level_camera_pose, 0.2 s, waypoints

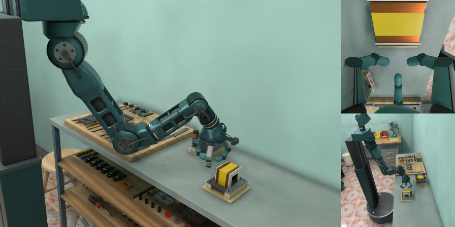R 172 591 1045, 0 100 0, -96 0 -29, 42, tips 0 -30 136, 26 15 137, -25 15 136. Base. Camera 665, 2 36 93, 100 -5 0
R543648511500600500404500471042t500500500i500500500m500500500 B500500500

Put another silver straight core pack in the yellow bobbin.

R543642511500600500404500471043i499500499
